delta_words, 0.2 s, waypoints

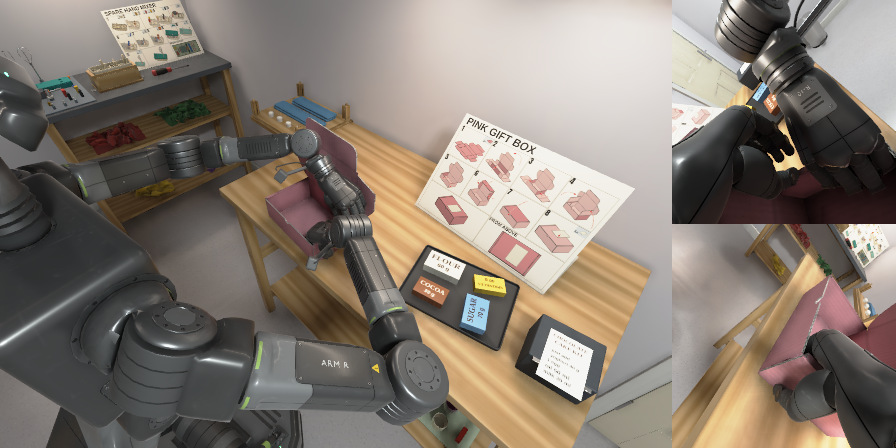R -37 693 557, 9 99 14, -70 -4 71, 3, tips 15 42 121, 22 60 124, 4 60 124, -12 59 121, -27 58 109. L 20 612 598, 19 98 -3, -65 14 75, 14, tips 15 -32 125, 21 -61 126, 4 -61 125, -13 -61 122, -28 -63 109. Base. Camera 1530, 0 72 70, 100 0 0

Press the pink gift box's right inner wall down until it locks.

R right 2 down 18 near 4 tipnear 1 tipright 1 close 3t503525487i499484494m500492497r500496498l500499500 L right 1 away 1 tipaway 0 open 1t500500500i501499500m500500500r500500500l500500500 B500500500
